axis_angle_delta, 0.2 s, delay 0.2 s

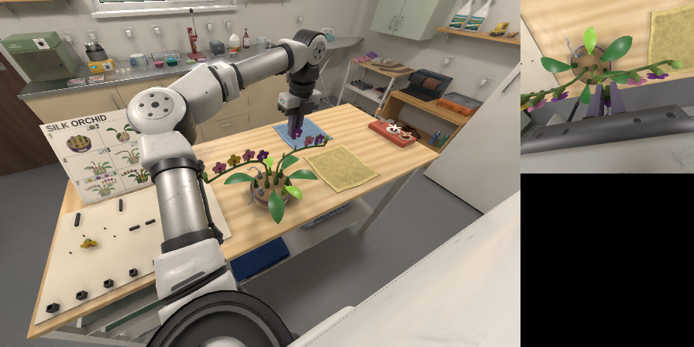R 655 -360 266, -1 4 -100, 1 -100 -4, 12. Base. Camera 242 -37 605, 63 -31 -72, -45 -89 0

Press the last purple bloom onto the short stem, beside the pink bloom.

position: -0.1 -1.2 -1.6; rotation: -0.88 -0.47 0.10 0.4; gripper: 0.0
base: 0.0 0.0 0.0
